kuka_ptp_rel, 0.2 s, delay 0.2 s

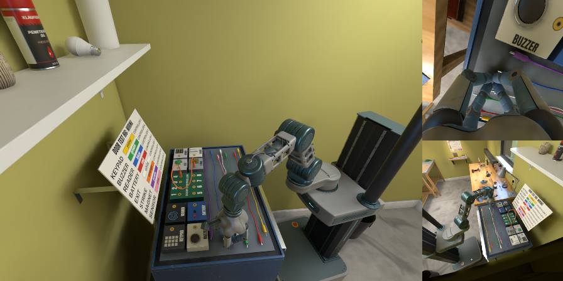R joints -8 -16 28 83 -1 69 148, 622 202 992, 0 0 -100, -55 -83 0, 6, tips 0 -12 157, 13 0 156, 0 12 157, -13 0 157. Torso joints 595. Base. Camera 771 561 1676, -19 -81 -55, -97 23 -1

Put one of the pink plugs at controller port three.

GRIP(0.0)
SET_thumb({thumb_x 0.0, thumb_y 4.0, thumb_z -2.9})
SET_index({index_x -5.0, index_y 0.0, index_z -3.0})
SET_middle({middle_x 0.0, middle_y -4.0, middle_z -3.0})
SET_ring({ring_x 4.0, ring_y 0.0, ring_z -3.0})
